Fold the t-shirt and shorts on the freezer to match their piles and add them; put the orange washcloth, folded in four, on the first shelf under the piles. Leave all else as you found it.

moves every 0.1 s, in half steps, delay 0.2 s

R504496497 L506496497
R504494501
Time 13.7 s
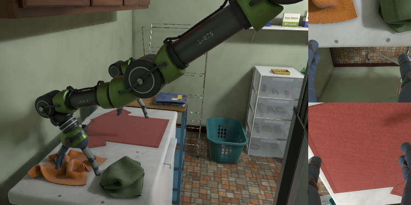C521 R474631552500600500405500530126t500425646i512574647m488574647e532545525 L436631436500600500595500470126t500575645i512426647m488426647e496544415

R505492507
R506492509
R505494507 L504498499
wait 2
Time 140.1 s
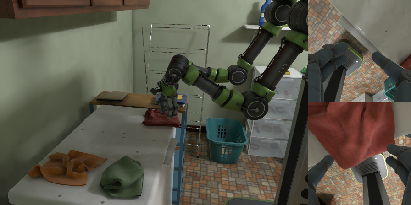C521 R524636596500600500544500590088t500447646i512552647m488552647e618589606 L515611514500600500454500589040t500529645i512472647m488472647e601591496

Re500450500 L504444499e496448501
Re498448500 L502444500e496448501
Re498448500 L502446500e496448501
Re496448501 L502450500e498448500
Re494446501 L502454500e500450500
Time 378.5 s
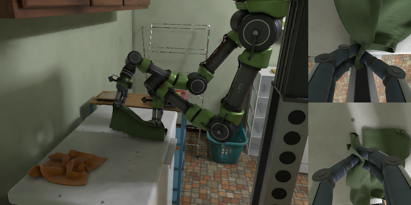C521 R458621561478597504531503595000t500492645i512504647m488505646e556597575 L507637541500600500532501595000t500507646i512493648m488494647e569612479

R525524567 L514510536502502500500
R524530563 L514514534502504500500
R524534561 L513514530
R519530552500502500500 L510512527
R514524538 L509508521500502500500
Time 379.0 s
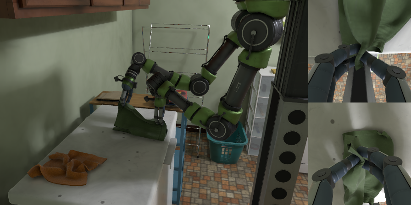C521 R462626575478597504532503595000t500492645i512504647m488505646e562600581 L509639548500600500534500594000t500507646i512493648m488494647e568611482

R510514523 L506504511
R506506509
L502500500
hold
hold
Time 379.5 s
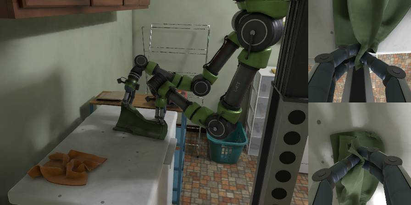C521 R464630580478597504533503594000t500492645i512504647m488505646e564601582 L510641551500600500535500594000t500507646i512493648m488494647e568611483

hold
hold
R502498498 L502500498
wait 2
R499490492 L501496496
R496480487 L501492492
R490466477 L498488488
R487458470 L498486486
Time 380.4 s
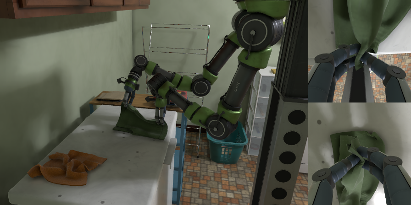C521 R463629579478598504533503594000t500492645i512504647m488505646e563601582 L510640551500600500535500594000t500507646i512493648m488494647e568611482

R486454464 L495486485
R486458462502498500500 L495486483
R483470456 L495488481
R481484448 L495490479
R481492444 L494492477
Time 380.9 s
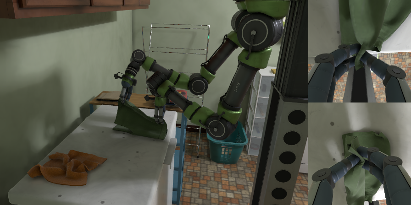C521 R460620571478598505532502595000t500492645i512504647m488505646e558598580 L509638547500600500535500594000t500507646i512493648m488494647e568611482

R481494442 L494494477
R484496452 L495494481
R488496463 L497496484
R495496479
R498498490498500502500
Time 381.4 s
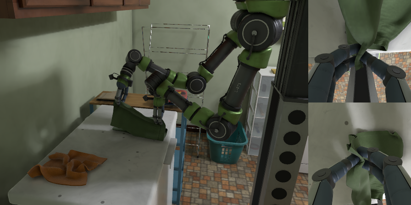C521 R456619560479598505532502595000t500492645i512504647m488505646e555596575 L507637543500600500535500594000t500507646i512493648m488494647e568611481

hold
R502498500
hold
hold
hold
hold
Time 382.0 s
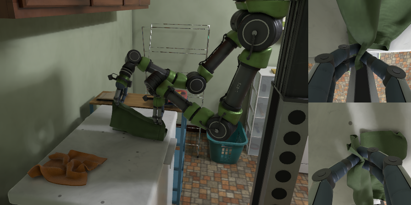C521 R455619559478597505532503595000t500492645i512504647m488505646e554596575 L507637543500600500535500594000t500507646i512493648m488494647e568611480

R505506505 L502500502
R508514511 L503502504500498500500
R511526518500502500500 L503506508
R512534522 L506508511
R513536528 L507512515
R513536532 L509512517
R516534536 L509512517
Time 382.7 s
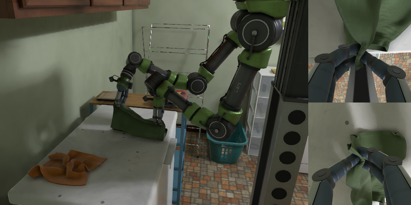C521 R457624563478597505533503594000t500492645i512504647m488505646e557598576 L508638544500600500534500594000t500507646i512493648m488494647e568611481

R516532538 L509512517
R516530538 L509514517
R517528540502500500500 L509514517
R517528540 L509514517
R517530540 L509516517
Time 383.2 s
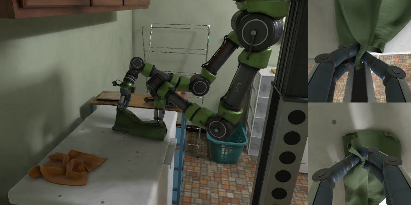C521 R460632572478597505533503594000t500492645i512504647m488505646e561600579 L509641548500600500534500594000t500507646i512493648m488494647e569611481

R517530540 L507516517
R516532538 L507516517
R516534536 L507516517
R513536532 L508516515
R513538530 L508516513
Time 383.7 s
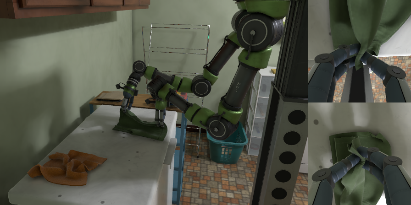C521 R463638580478597505533502594000t500492645i512504647m488505646e565602582 L510645552500600500534500594000t500507646i512493648m488494647e569611482

R513536528 L506516513
R512532524 L506516511
R509524519 L506512509
R506514511
hold
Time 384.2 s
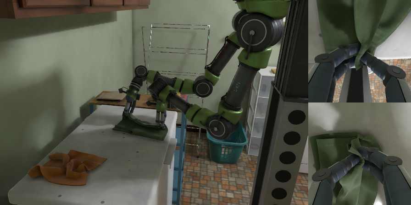C521 R465647587478597505533502594000t500492645i512504647m488505646e568603584 L511649555500600500534500594000t500507646i512493648m488494647e569611483

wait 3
Rt500514493i500489494m500492496 Lt500486493i500512494m500511495
Rt500500497i500503498m500504499 Lt500500498i500499498m500498498
Rt500485500i500518500m500518501 Lt500517500i500484499m500484499
Rt500479501i500519500m500521501 Lt500522500i500481499m500480499
Rt500480501i500522500m500520501 Lt500522501i500480500m500480501
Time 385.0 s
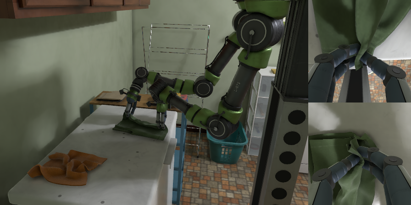C521 R465648587478597505533502594000t500491644i512505646m488506646e568603584 L512649555500600500534500594000t500507645i512492647m488492647e569611483

Rt500489500i500513500m500511500 Lt500511500i500489500m500489500
Rt500496500i500507500 Lm500495500
hold
hold
hold
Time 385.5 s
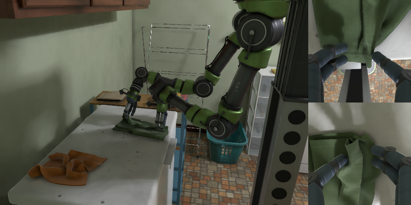C521 R465648587478597505533502594040t500470645i512528647m488528647e568603584 L512649555500600500534500594040t500530646i512472647m488472646e569611483

Rt500501500
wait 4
R503498506 L503498506
R504496513 L504498512
R508496525498500500500 L507496521
R509494533 L509496529
